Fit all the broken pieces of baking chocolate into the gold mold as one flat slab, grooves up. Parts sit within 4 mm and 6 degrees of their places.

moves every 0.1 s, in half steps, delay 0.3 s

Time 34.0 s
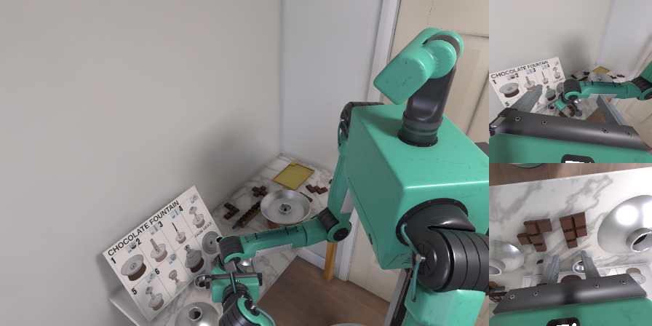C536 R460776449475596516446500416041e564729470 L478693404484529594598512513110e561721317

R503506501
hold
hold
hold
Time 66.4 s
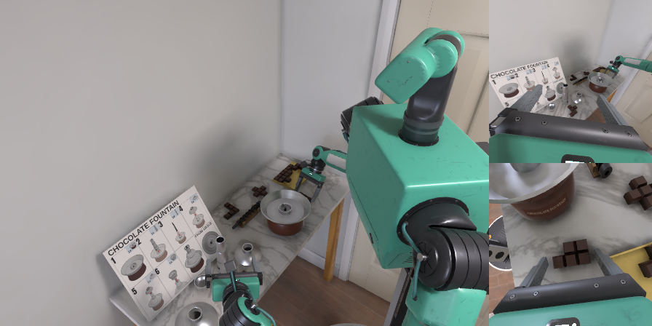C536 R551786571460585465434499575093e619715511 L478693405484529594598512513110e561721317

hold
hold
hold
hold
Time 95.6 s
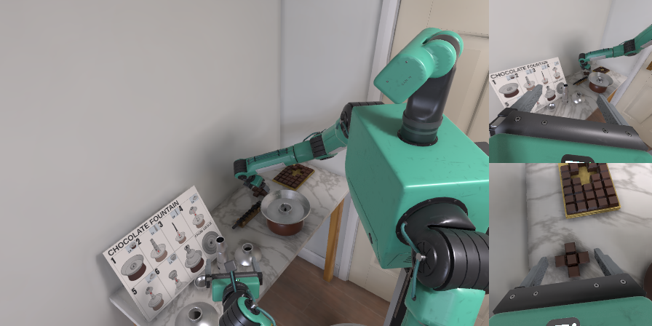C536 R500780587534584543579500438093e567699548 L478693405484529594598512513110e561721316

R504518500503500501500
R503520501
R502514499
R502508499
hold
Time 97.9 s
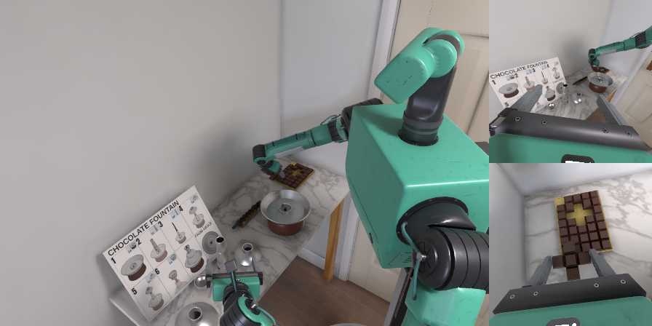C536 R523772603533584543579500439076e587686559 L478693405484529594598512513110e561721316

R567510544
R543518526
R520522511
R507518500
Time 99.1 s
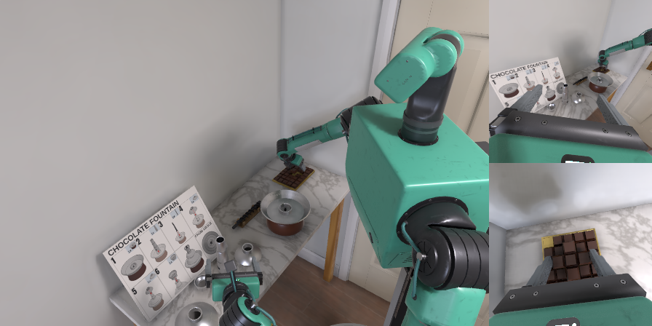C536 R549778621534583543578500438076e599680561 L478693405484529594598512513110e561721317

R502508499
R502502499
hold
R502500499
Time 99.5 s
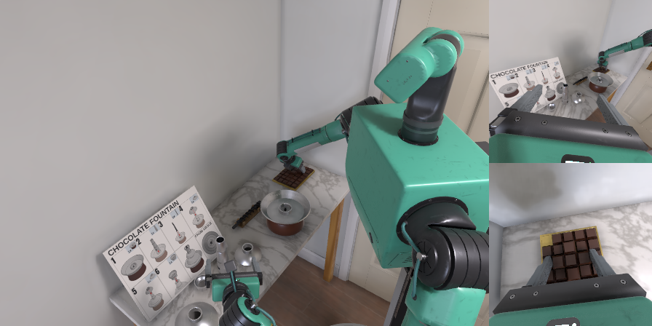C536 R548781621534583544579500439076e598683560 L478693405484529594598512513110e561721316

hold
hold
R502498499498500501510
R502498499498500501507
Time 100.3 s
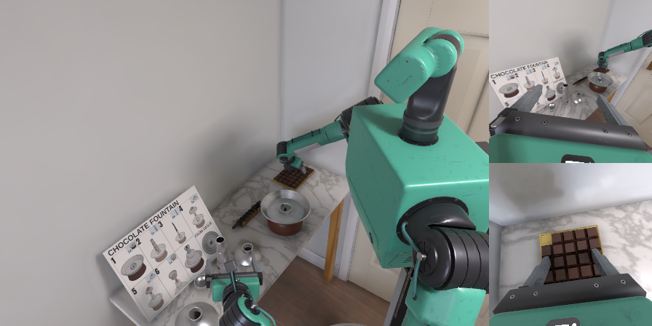C536 R548782621534584543579500439083e597683559 L478693405484529594598512513110e561721317

R502480496
R504458491500500500527
R507426477
R514404457e555438519
R517400434
R523414420
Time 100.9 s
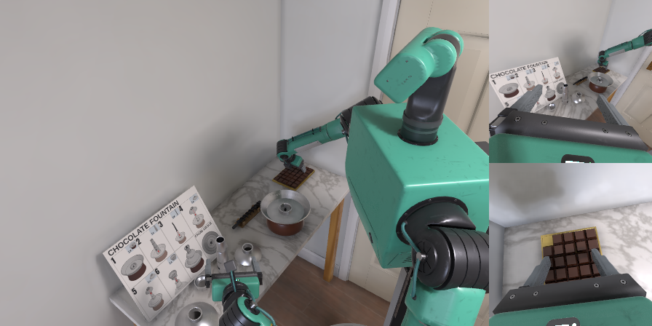C536 R549777620534584543579500439097e602677562 L478693405484529594598512513110e561721317

R520436423e560496479
R517454434e554532462
R512472454e539536463
R509484472e521524476
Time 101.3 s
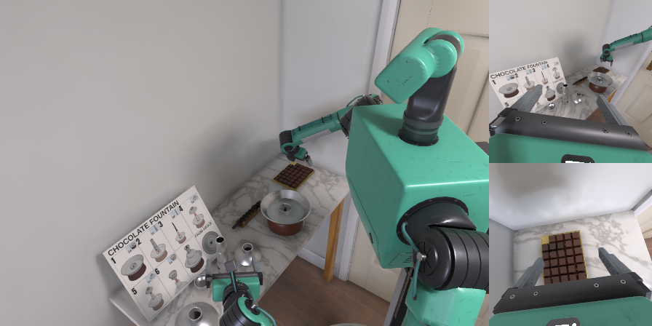C536 R552759608533584543579500439110e613667563 L478693405484529594598512513110e561721316

R505492485502500499500e509514488
R502496492
hold
hold
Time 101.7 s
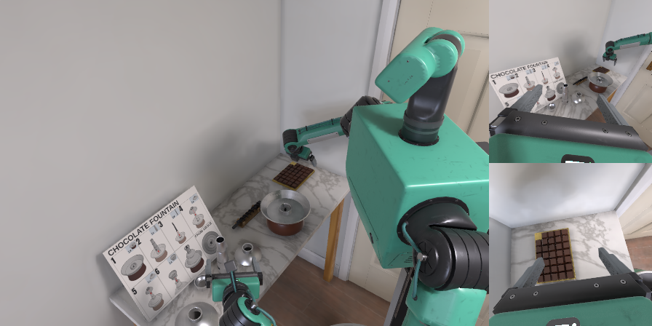C536 R554753597533584543579500439110e622673556 L478693405484529594598512513110e561721317

R503496498
hold
hold
hold
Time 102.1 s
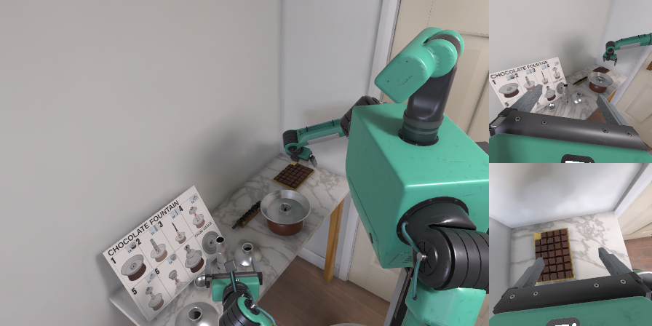C536 R554752597534583544579500439110e622674556 L478693405484529594598512513110e561721317

hold
hold
hold
hold
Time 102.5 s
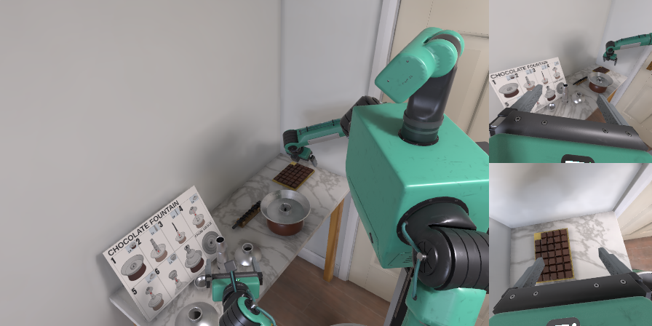C536 R554752597534583544579500439110e622674556 L478693405484529594598512513110e561721317

hold
hold
hold
hold
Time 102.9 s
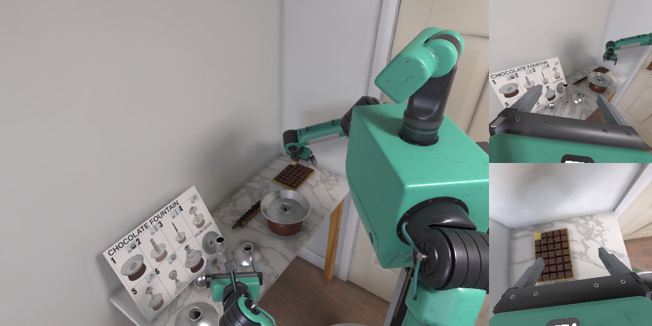C536 R554752597534583544579500439110e622674556 L478693405484529594598512513110e561721317

done
